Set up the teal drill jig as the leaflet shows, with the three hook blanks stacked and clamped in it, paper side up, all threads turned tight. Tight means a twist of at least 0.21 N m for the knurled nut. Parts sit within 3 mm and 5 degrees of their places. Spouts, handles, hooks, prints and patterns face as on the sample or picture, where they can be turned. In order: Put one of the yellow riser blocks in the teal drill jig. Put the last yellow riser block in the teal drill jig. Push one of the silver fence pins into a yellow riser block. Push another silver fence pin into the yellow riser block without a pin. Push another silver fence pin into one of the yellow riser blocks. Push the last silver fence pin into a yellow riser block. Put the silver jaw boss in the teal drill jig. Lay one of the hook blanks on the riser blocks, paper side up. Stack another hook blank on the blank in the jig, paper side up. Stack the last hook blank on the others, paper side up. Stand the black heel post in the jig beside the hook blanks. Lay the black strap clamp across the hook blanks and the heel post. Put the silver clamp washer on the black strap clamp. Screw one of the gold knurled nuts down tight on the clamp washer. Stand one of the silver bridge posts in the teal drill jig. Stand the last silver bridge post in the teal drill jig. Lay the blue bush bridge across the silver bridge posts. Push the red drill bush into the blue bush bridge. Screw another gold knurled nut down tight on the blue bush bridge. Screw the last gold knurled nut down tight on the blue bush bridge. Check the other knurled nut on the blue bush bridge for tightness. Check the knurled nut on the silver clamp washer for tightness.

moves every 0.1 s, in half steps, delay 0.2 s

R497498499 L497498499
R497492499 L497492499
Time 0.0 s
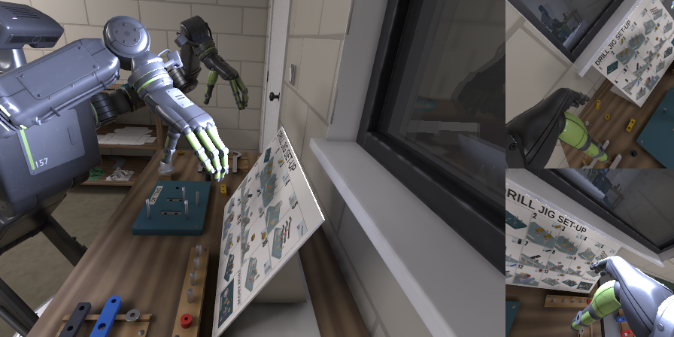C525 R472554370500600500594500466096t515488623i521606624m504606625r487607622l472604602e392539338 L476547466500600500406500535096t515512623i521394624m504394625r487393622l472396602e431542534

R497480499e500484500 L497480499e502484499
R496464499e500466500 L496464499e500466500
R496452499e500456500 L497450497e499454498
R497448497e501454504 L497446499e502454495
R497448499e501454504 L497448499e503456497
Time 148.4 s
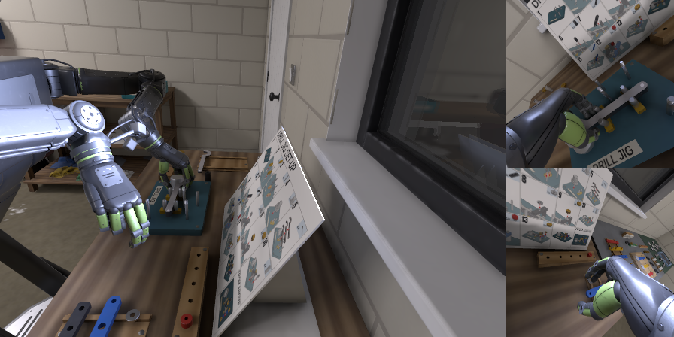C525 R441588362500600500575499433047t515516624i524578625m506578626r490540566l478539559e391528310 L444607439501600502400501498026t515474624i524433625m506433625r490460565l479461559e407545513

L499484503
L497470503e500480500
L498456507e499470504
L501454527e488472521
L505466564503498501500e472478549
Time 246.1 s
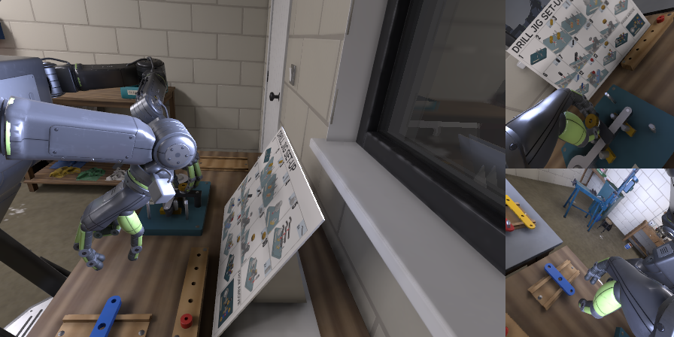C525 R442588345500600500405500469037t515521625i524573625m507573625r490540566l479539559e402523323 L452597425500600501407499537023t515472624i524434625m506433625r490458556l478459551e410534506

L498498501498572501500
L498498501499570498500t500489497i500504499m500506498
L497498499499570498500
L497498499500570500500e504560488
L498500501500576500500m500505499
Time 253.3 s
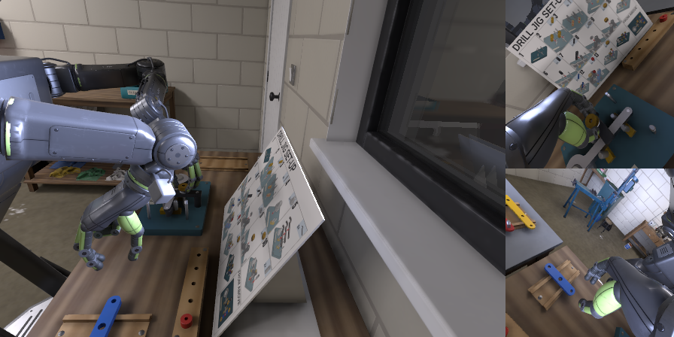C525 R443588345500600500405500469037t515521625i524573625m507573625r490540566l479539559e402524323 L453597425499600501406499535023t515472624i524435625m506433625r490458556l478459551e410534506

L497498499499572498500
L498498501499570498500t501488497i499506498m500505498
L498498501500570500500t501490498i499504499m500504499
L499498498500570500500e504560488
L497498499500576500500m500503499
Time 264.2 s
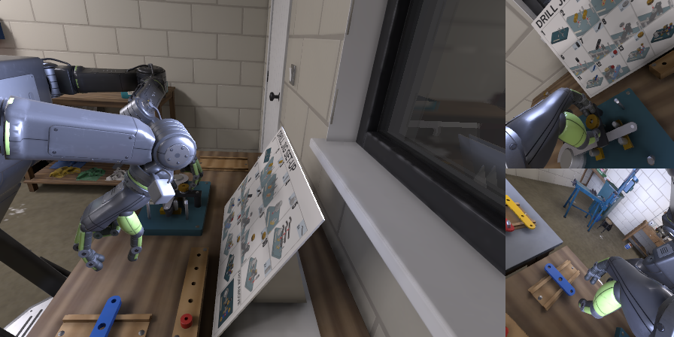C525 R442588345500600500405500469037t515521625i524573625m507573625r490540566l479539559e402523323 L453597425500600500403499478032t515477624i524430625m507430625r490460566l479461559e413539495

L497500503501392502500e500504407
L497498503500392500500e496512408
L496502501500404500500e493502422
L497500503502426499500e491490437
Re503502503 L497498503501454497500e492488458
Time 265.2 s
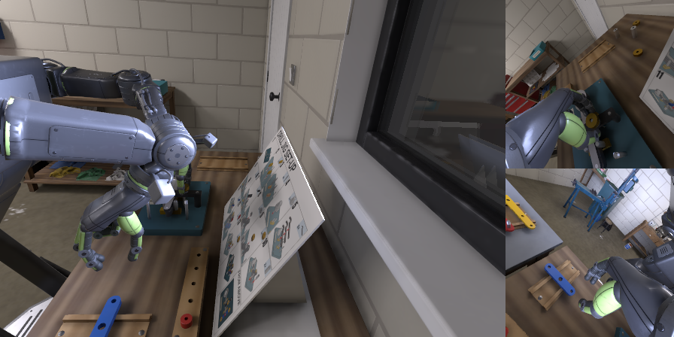C525 R442588345500600500405500469037t515521625i524573625m507573625r490540566l479539559e402523323 L453598425500600500505500400032t515477624i524430625m507430625r490460566l479461560e413539463

Lt500495500i500503500m500505500
hold
L499498503i500504500m500505500
Li499500500m500501499
Lt501492498i499502499m499504498r500500498l500499498
Lt501485496i499505499m499507497r500500497l501500497
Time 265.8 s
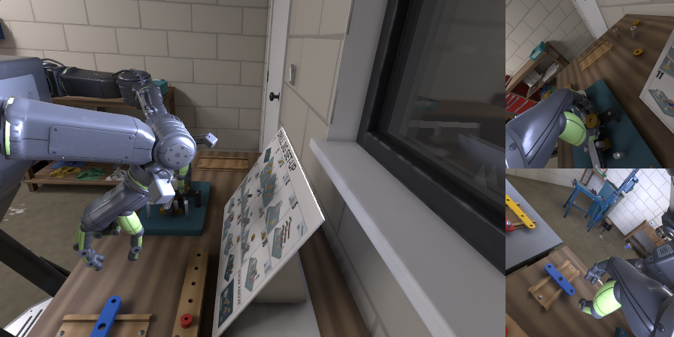C525 R442588345500600500405500469037t515521625i524573625m507573625r490540566l479539559e402523323 L453598425500600500505500400026t515473624i524432625m507433626r490460566l479461560e413539463

L497498503500504500500t502484495i500507498m500508497r500500497l501499497
L497498503500522500500i499508498m500509497r500500497l501499497
L497498503500546500500i499508498r500500497
L497498503498574501500t501486496r500500497l500500498e509492550
L499498503498596501500r500500497l500500498e509496569
L499498503500606500500
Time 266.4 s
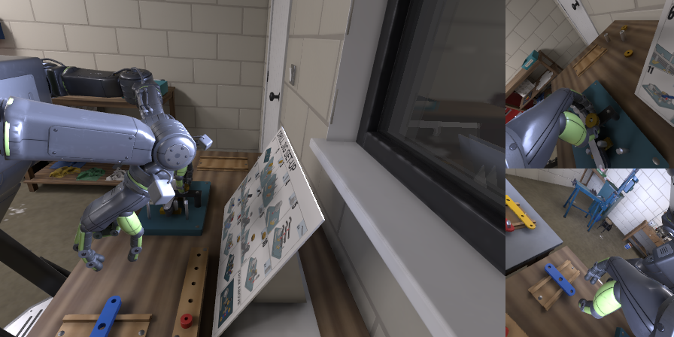C525 R442588345500600500405500469037t515521625i524573625m507573625r490540566l479539559e402523323 L452598425500600500487500401022t516471624i523433625m506434625r490460561l479460555e413538466

L498498501500608500500t499485496r500499497l500499498
L498498501500608500500
L498498501498608501500
L498498501498608501500i499506499r500499499l500499499
L497498499500608500500
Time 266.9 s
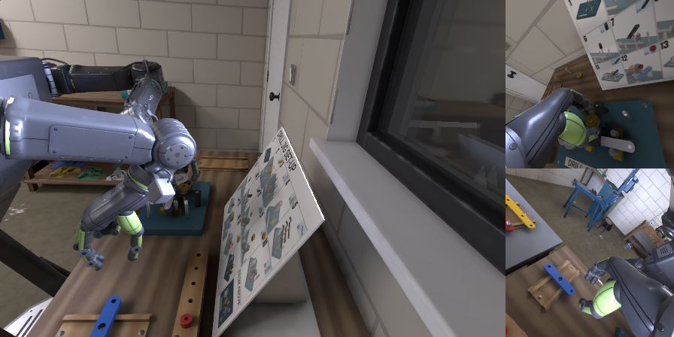C525 R442588345500600500405500469037t515521625i524573625m507573625r490540566l479539559e403523323 L452598425500600500407500462022t515471624i523434625m506434625r490459557l478459552e413534493

L496498499500604500500
L496498499498600501500m500507498r499499499l500500499e478500560
L496498499498590501500
L497498499498578501500
L497500499497572499500
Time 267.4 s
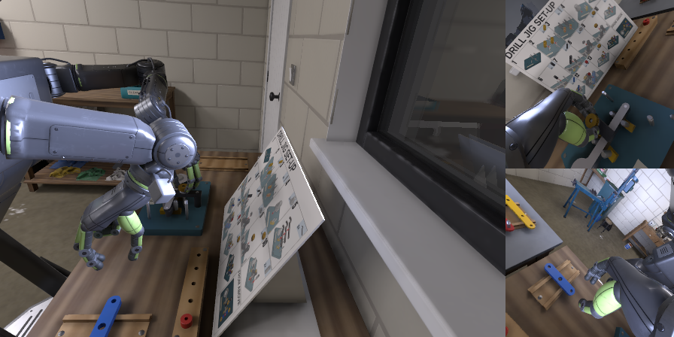C525 R443588345499600500405500469037t515521625i524573625m507573625r490540566l479539559e402523323 L452598426499600501412499547022t515471624i523434625m506434625r490458556l478458551e409534509

L497498499497570499500
L497498499499570498500
L497500499500570500500e506562485
L497500499500578500500
L497500499500588500500
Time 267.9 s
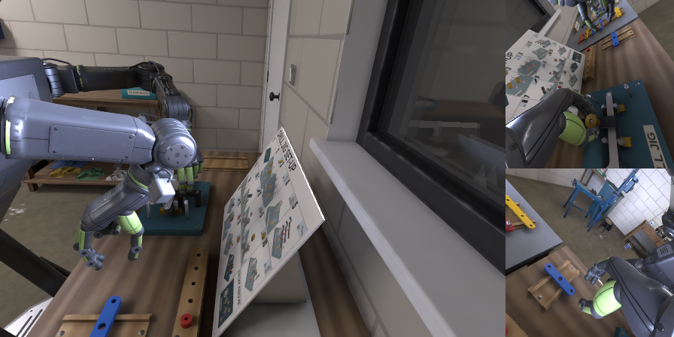C525 R442588345500600500405500469037t515521625i524573625m507573625r490540566l479539559e402523323 L453598426500600500461500592022t515472624i523434625m506435625r489458556l478458551e407539513

L497500499502596499500
L497500499502602499500
L496500499501600502500
L496500499501582502500t498484495m500506498r500499500
L496498499502556499500
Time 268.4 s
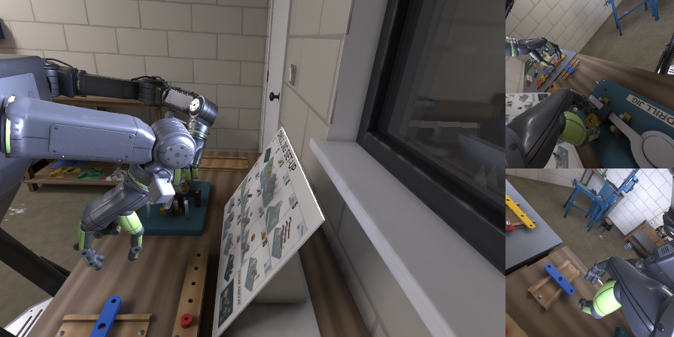C525 R442588345500600500405500469037t515521625i524573625m507573625r490540566l479539559e403523323 L453598425501600500541500591022t516472624i523434625m506435625r489458556l478458551e412549498

L494498500502528499500
hold
hold
hold
Lt498490497i500503499m500503499
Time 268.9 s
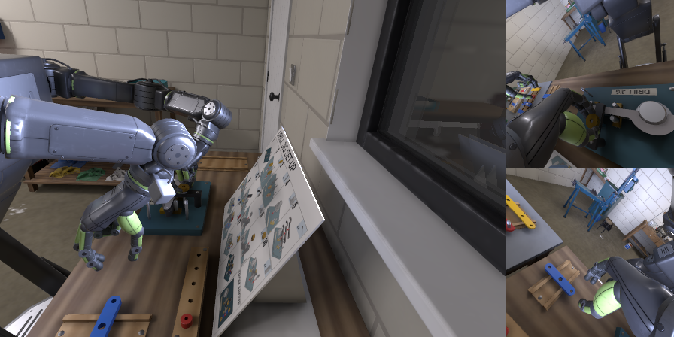C525 R443588345500600500405500469037t515521625i524573625m507573625r490540566l479539559e403523323 L453598425500600499575500566022t516472624i523434625m506435625r490457556l478458551e414549484

L496498499502498499500t500498500i500501500m500501500
L496500499502496499500t500502500i500498500m500498500
L496500501502492499500t500503500i500496500m500496500
L494498502503476501500
L497496503502454499500i500499500e495500554
L498496505500426500500
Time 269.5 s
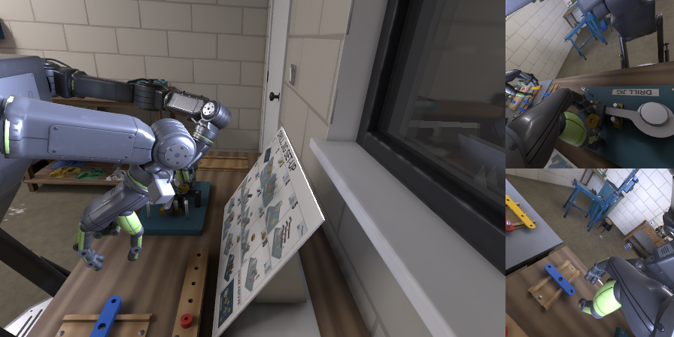C525 R442588345500600500405500469037t515521625i524573625m507573625r490540566l479539559e402523323 L453598425501600499573500568028t516475625i524432625m506433625r490457556l478458551e414549484

L496496506500404500500
L495494504500400500500
L496494501499406498500m500499500r500501502l500501501e476468574
L497496499497416499500i500499500r500502506l501502505
L497496499497424499500t499500500r500501504l501501504e489452531
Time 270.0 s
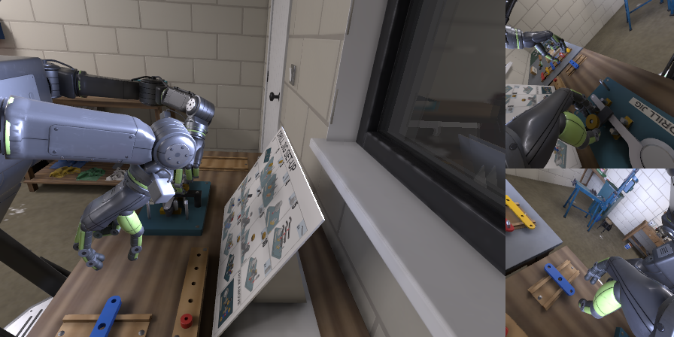C525 R442588345500600500405500469037t515521625i524573625m507573625r490540566l479539559e402523323 L453598425500600501512499599030t516476624i524431625m506431625r490457556l478458551e410549506

L496498499498426501500r500503504l500500504
L496496501498426501500r500502504l501501504e498474505
L496496501500426500500l501501504e502498495
L499496503500426500500
L500494500500416500500r500499502
